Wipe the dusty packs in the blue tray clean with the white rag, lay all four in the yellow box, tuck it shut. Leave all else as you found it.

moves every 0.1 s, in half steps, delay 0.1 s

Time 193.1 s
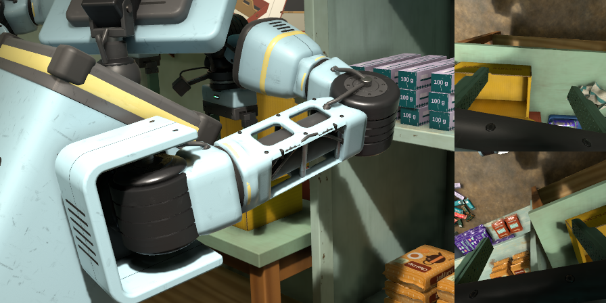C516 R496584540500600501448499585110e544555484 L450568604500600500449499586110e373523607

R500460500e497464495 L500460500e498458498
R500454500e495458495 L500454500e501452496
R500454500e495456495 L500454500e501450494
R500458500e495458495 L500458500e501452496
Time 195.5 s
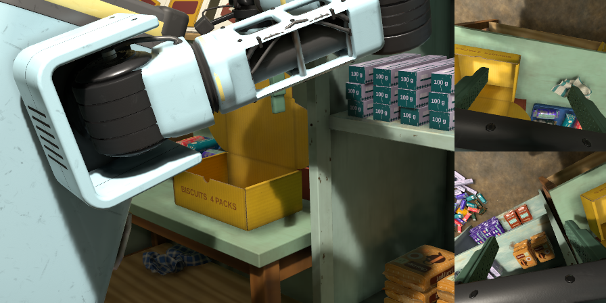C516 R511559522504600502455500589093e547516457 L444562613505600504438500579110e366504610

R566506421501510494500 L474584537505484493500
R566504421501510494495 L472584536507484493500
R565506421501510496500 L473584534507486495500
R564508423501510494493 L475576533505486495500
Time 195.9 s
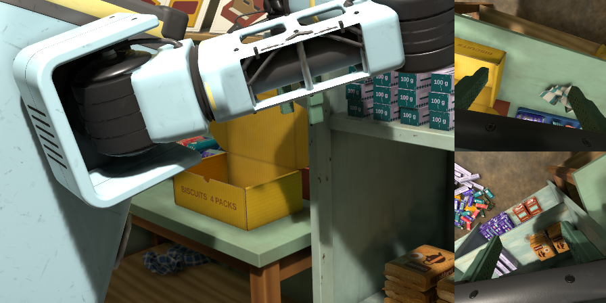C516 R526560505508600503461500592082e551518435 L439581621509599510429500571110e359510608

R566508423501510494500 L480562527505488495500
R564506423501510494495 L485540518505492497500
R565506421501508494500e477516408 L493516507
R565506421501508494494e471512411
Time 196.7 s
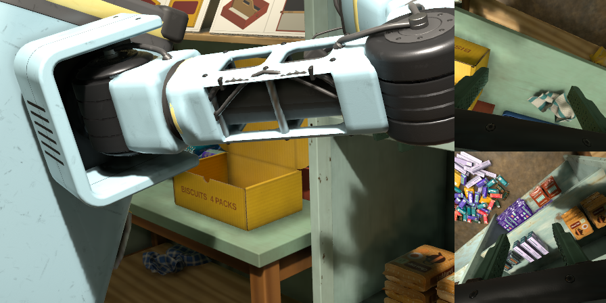C516 R553564472515599504474500597060e542527396 L435592626511598513424500565110e358509607

R515500484498502498500
hold
hold
hold
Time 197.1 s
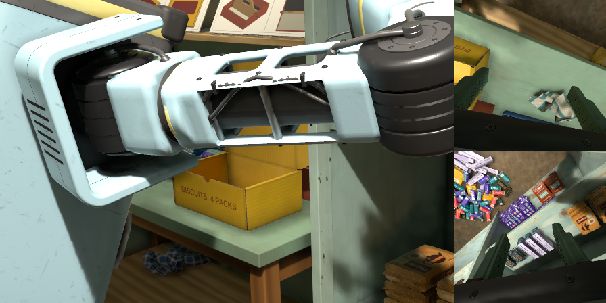C516 R556564468517598504476501597060e540528392 L435592626511598513424500565110e358509607

B500501500
B500503499
B500506498
B500510498
B499514497
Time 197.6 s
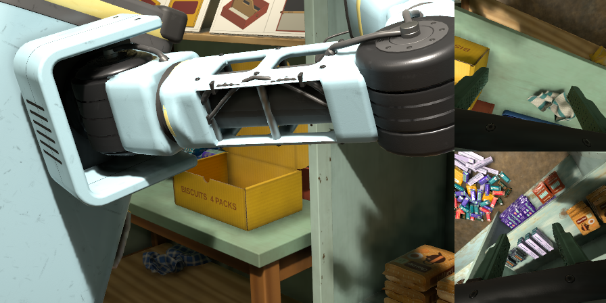C516 R555564469517598504476501597060e539528393 L435592627511598513425500566110e358509609

B499518496
B499521495
B500523495
B500526494
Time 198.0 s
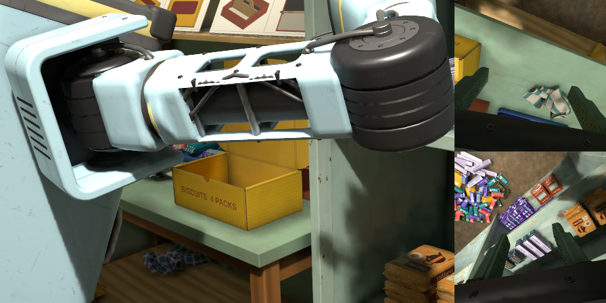C516 R551564474517598503477501597060e534528398 L432592633512598513425500567110e355509616

R500500500 B499528494
B499530493
B499533492
B499535492
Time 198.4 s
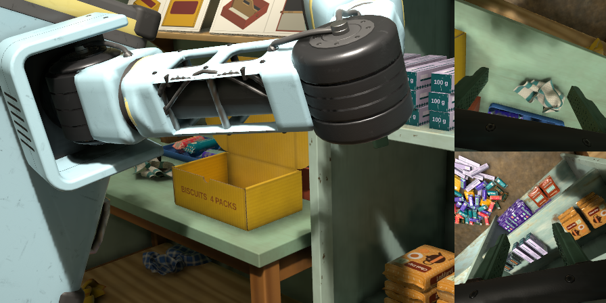C516 R544564482517598503479501598060e526528406 L429592643512598513427500568110e351509627

B499536492
B499537492
B499538491
B499539491
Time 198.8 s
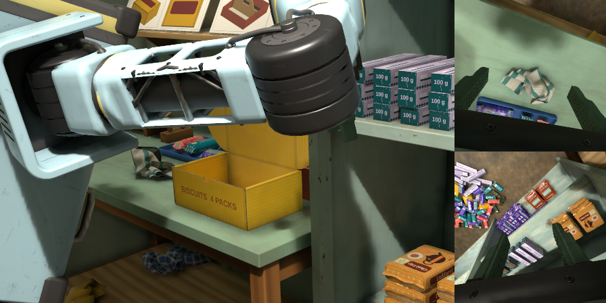C516 R536564492517598503481501598060e516528417 L424592656512598513428500570110e347509642

B499539491
B499539491
B499539491
B499538492
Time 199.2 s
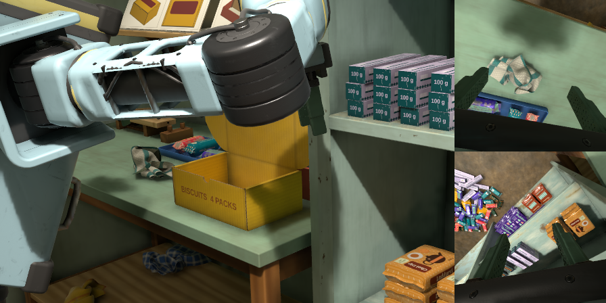C516 R527564503517598502484501599060e505528428 L420592671512598512430500572110e342509659

B499536492
B499535492
B499533492
B499531493
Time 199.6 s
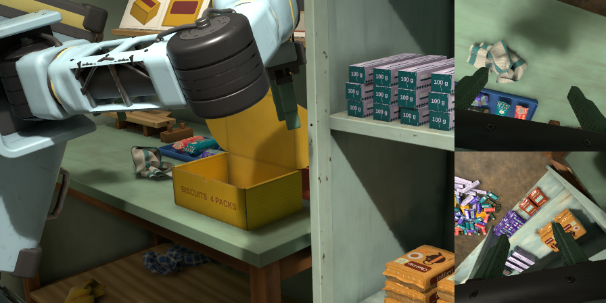C516 R519564515517598502487501599060e495528440 L416592684513598512432500573110e338509675

B499529493
B499526494
B499523495
B500521495
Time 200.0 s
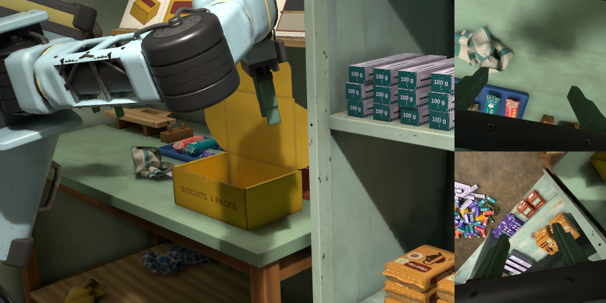C516 R513564523517598501489501599060e487528449 L413592695513598512434500575110e335509687

B500518496
B500514497
B499511498
B499508498
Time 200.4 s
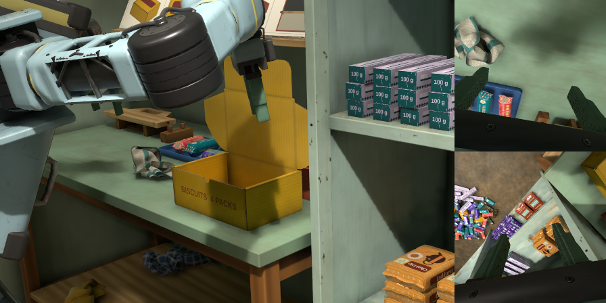C516 R509564529517598501490501599060e482528455 L412592702513598512435500576110e333509695

hold
hold
hold
hold
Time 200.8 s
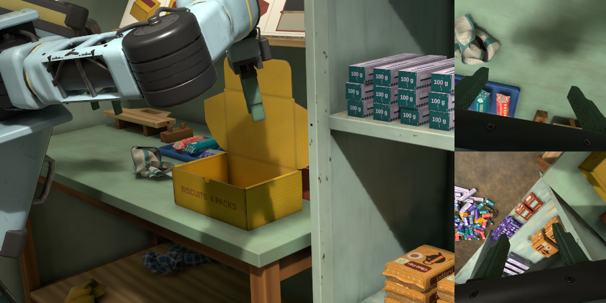C516 R508563531517598501490501600060e481528457 L411592704513598512435500576110e333509697

hold
hold
L522492477
L545484454
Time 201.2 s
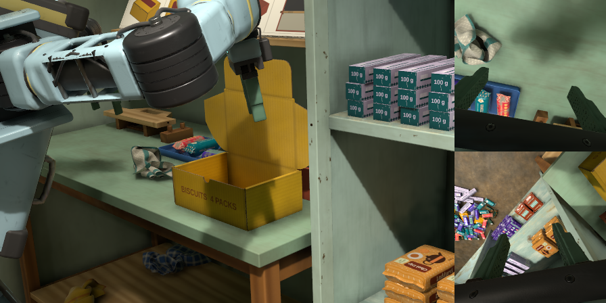C516 R508564530517598501490501600060e481528457 L411592704513598512435500576110e333509697

L552482447
L550482449
L548484451
L543484456e565658528
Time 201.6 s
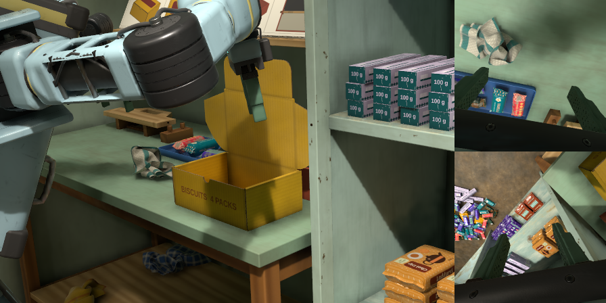C516 R508564530517598501490501600060e481528457 L422588693513598512435500576110e340523704

L540486460e575636515
L543484458
L550482447e607584502
L560478440e617550499
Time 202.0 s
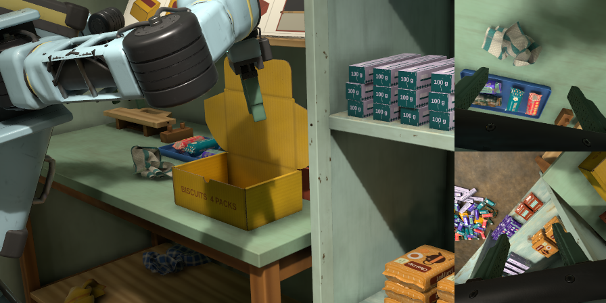C516 R508564530517598501490501600060e481528457 L430585684513598512435500576110e355552708

L555480446e601518499
L541484458e575500497
L520492477
L505496493498500500500
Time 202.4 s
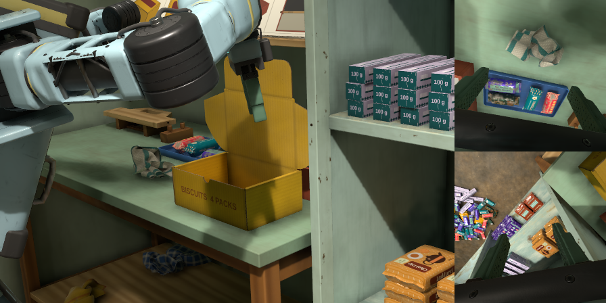C516 R508564530517599501490501600060e481528457 L442580673513598512435499576110e377558707

hold
hold
L500536512500500500496e471488506
L501572522500500500491e453490505
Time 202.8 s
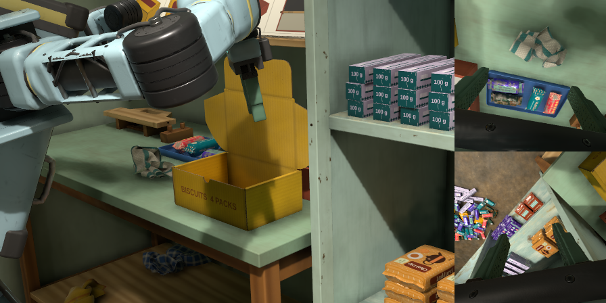C516 R508564530517598501490501600060e481528457 L442580672513598512435500576110e379558707

L499592530
L501598533500500500496
L501600533
L500598528
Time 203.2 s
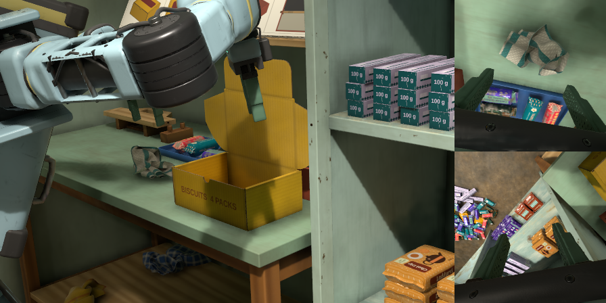C516 R508564530517598501490501600060e481528457 L443598678513599512434500576097e369559708

L499590520
L498582512
L499572504
L500560500500500498460
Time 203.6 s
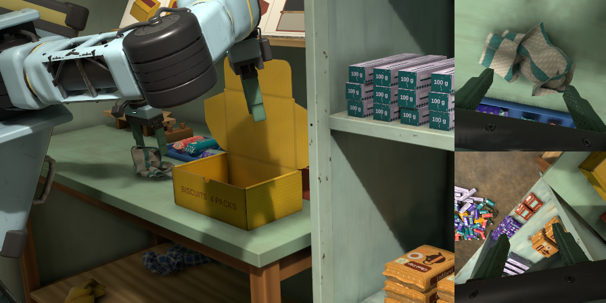C516 R508564530517598501490501600060e481528457 L443618682513599511435500576097e365563706

L500536500500502498460
L500516500500500500460
L500506500500500500460
L500504500500500500490
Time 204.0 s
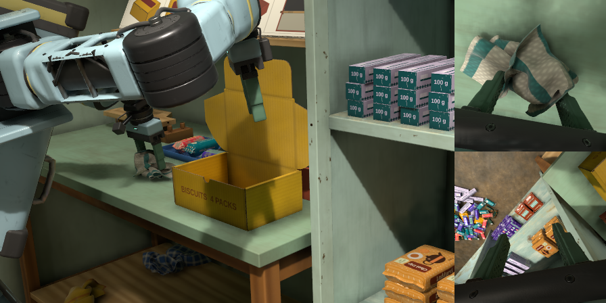C516 R508564530517598501490501600060e481528457 L443627682513598512435500576060e364566705

L500504500500500500490
L500504500500500500490
L500504500500500500490
L500502500500500500490
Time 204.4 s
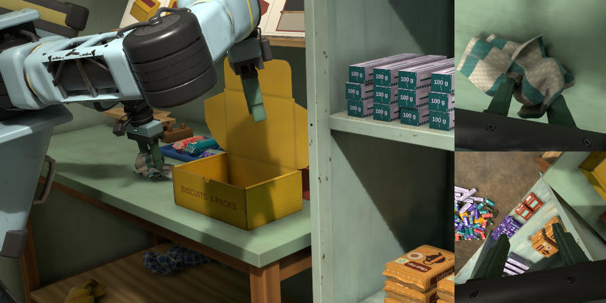C516 R508564530517598501490501600060e481528457 L443628682513598511435500576035e364567705

L500500500500500500490
L500498500500500500490
L500498500500500500490
L500500500500500500490
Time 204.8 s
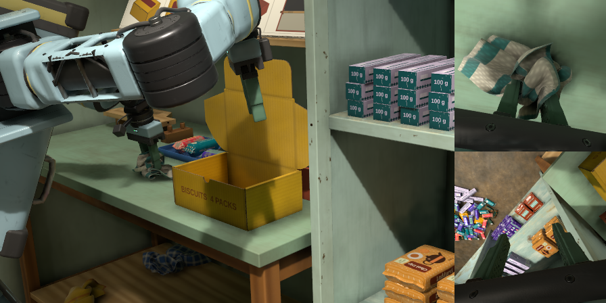C516 R508564530517598501490501600060e481528457 L443628682513598511435500576019e364567705

L500500500500500500492
hold
hold
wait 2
L504466503
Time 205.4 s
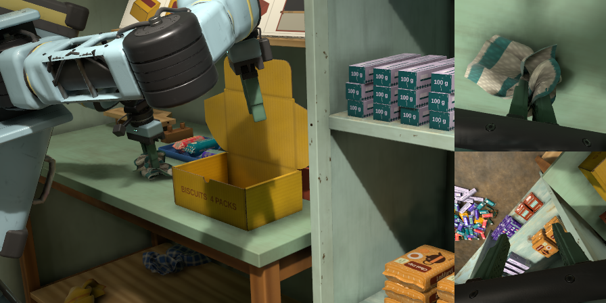C516 R508564530517598501490501600060e481528457 L443628682513598511435500576007e364567705

L509430505
L523412510500500498495e519472511
L536416514502498498500
L564442520505494495500
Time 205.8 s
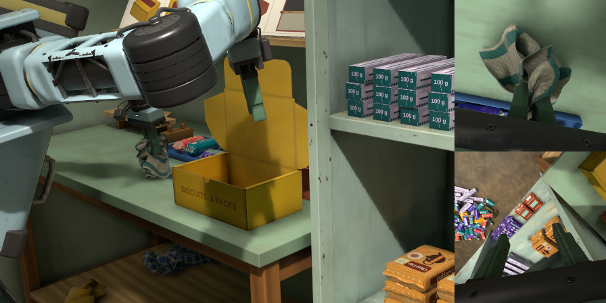C516 R508564530517598501490501600060e481528457 L445616683514598512435500576006e366563706

L590474522507492493500
L602494523509492491500
L602502521509492491500
L602504523510492489500
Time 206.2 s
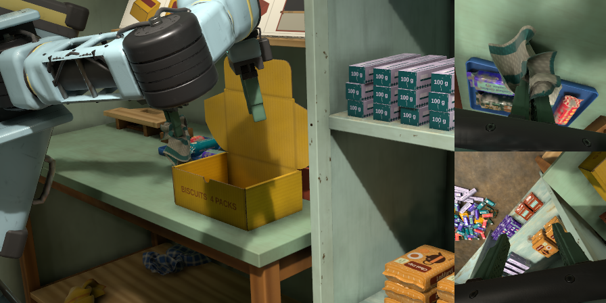C516 R508564530517598501490501600060e481528457 L462608688517597517431500572005e381567704

L598508523510492489500e575510475
L576522518509494493500
L551534512507496495500
L525542506
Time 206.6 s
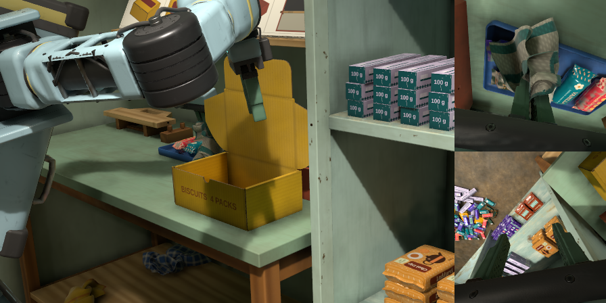C516 R508563530517598501490501600060e481528457 L482610692522595524427500569005e396570699

L508542501
L500528500500500498500
hold
hold
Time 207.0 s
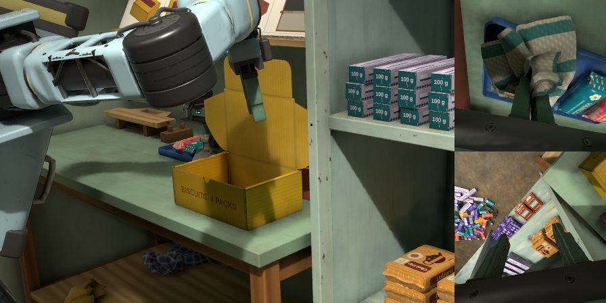C516 R508564530517598501490501600060e481528457 L486618692523594525427500568005e398573696

hold
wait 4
L503502496
L512506490
L521510481
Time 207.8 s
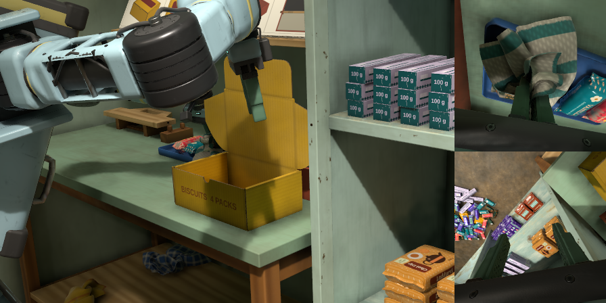C516 R508564530517598501490501600060e481528457 L486618692523594525427500568005e398573696

L528512476
L516512486
L484510514
L458512536
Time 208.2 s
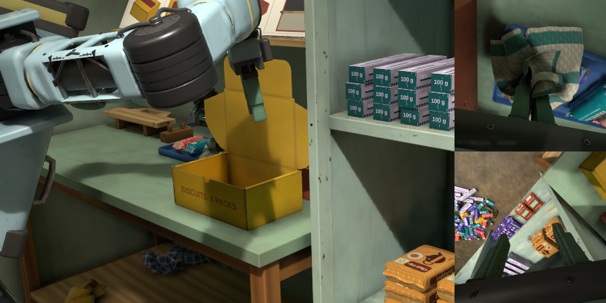C516 R508564530517598501490501600060e481528457 L490620689523594525427500568005e402575693

L446510549
L460510535
L500512498
L535512467
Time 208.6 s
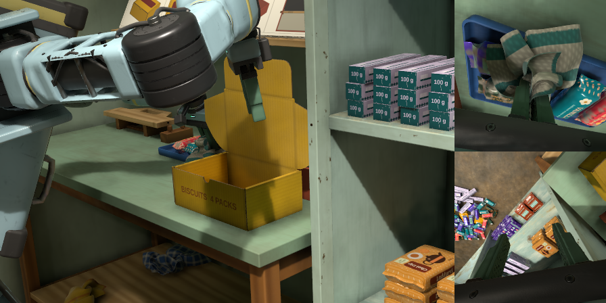C516 R508563530517598501490501600060e481528457 L482620696524594525427501568005e393574698

L550512453
L535512467
L494512501
L461512533
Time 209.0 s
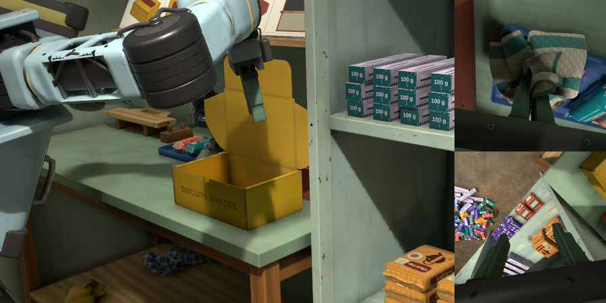C516 R508564530517598501490501600060e481528457 L490620689524594526427500568005e402576693

L446512549
L458512536
L500514500
L535514467
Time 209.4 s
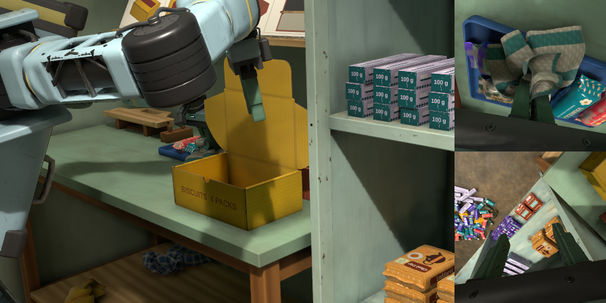C516 R508563530517598501490501600060e481528457 L482620696525594525427501568005e393575698

L550514453
L534512465
L494512501
L460512535
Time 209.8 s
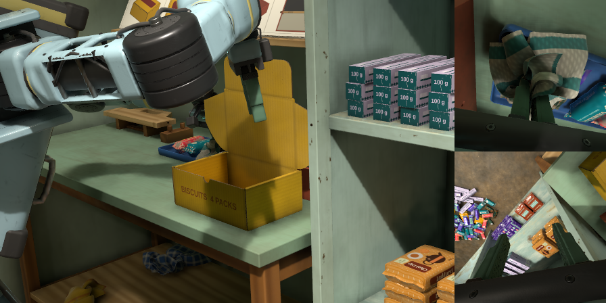C516 R508564530517598501490501600060e481528457 L490620689524594526427500568005e402576693

L446512549
L460514535
L500514500
L533514469
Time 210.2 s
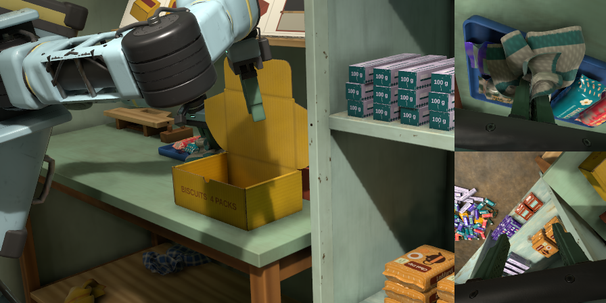C516 R508563530517598501490501600060e481528457 L482620696525594525427501568005e393575697

L550514453
L536514465
L496514501
L461512533
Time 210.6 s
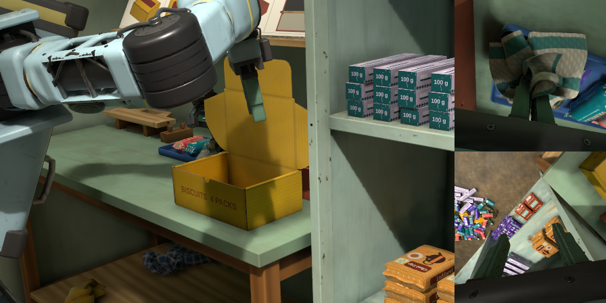C516 R508564530517598501490501600060e481528457 L490620689524594526427500568005e402577693

L444512548
L458514536
L500514500
L535514467
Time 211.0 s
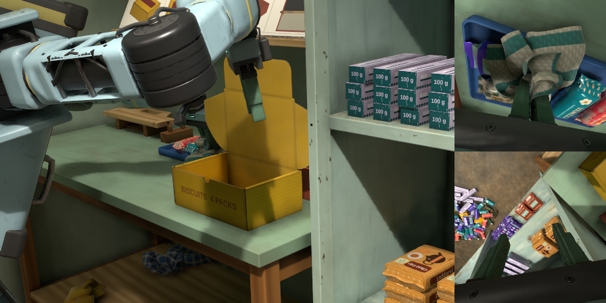C516 R508563530517598501490501600060e481528457 L482620696525594525427501568005e393576697

L550514451
L536514465
L494514501
L460514535
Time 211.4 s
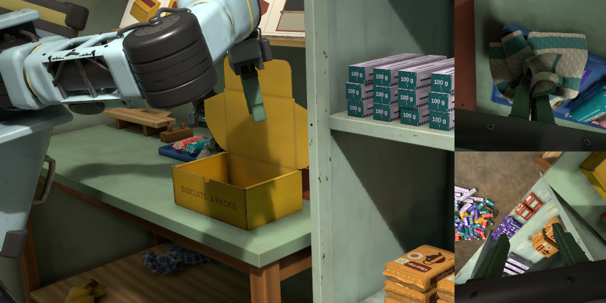C516 R508564530517598501490501600060e481528457 L490620689524594526427500568005e402578692

L444514548
L456514538
L491514507
L515514484
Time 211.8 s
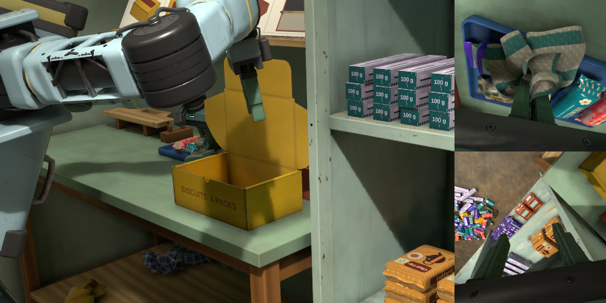C516 R508563530517598501490501600060e481528457 L482620696525594525427501568005e393576697

L515514484
hold
hold
hold
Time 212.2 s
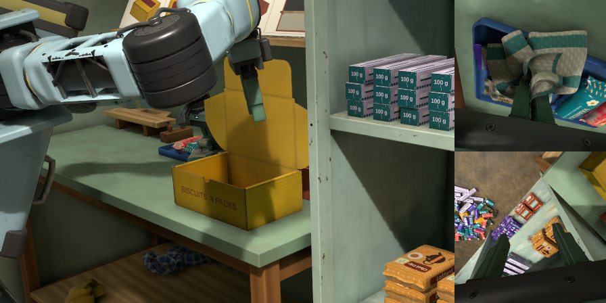C516 R508564530517598501490501600060e481528457 L484620694524594526427500568005e395577695

hold
hold
L502478502
L511446510
L537446534500504500500
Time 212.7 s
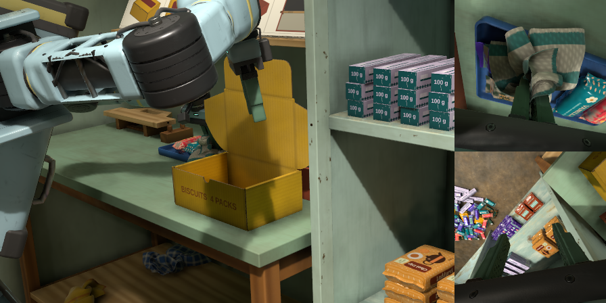C516 R508564530517598501490501600060e481528457 L484617694523594525427500568005e396577695

L561472552500508500500
L561504550502508500500
L545526537502506500500
L523540520
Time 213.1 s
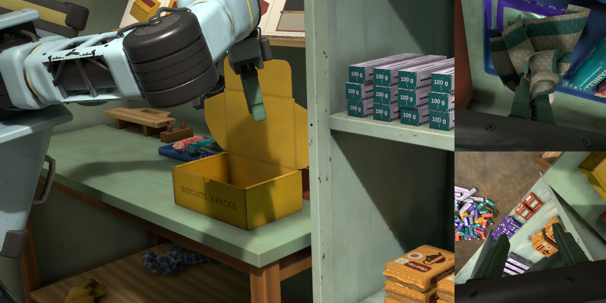C516 R508563530517598501490501600060e481528457 L496613703524594524430500572005e405572694

L507538507
L498528502
hold
hold
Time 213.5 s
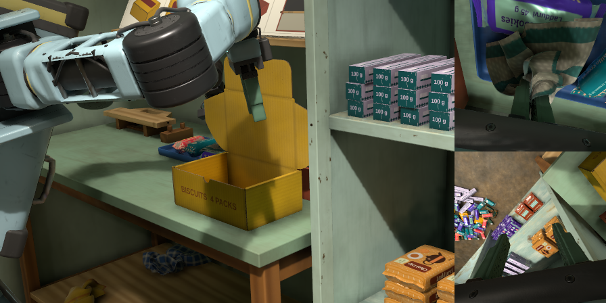C516 R508563530517598501490501600060e481528457 L497619705524594524431500572005e407574692

hold
hold
L500502500
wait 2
L502502498
L510506489
L517508480
L524510475
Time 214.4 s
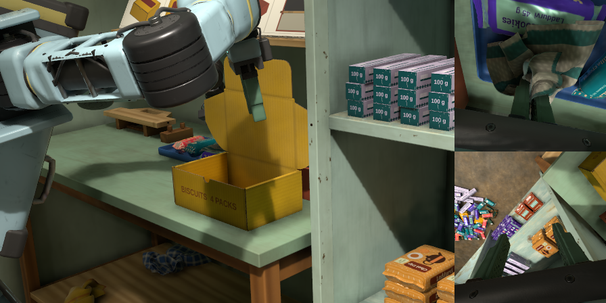C516 R508563530517598501490501600060e481528457 L498620704524594524431500572005e408574691

L521510479
L495510503
L466510535
L450512553
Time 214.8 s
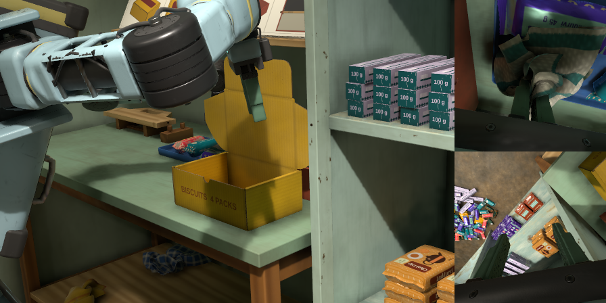C516 R508564530517598501490501600060e481528457 L501620701525594524431500572005e410575689

L452512547
L486514510500500502500
L527514472
L546514450
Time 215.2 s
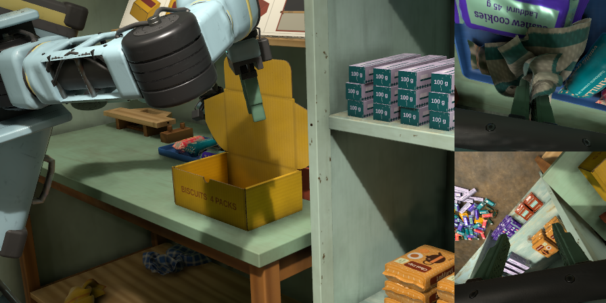C516 R508563530517598501490501600060e481528457 L494621709526594524431501572005e403575693

L541514456
L507514491
L472514528
L450514551
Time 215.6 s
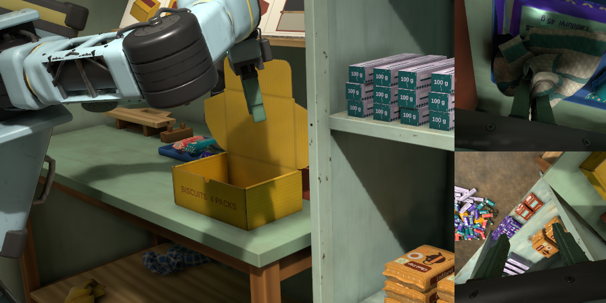C516 R508564530517598501490501600060e481528457 L501621701525594524431500572005e410575689

L452514547
L488514512
L524514473
L544514452
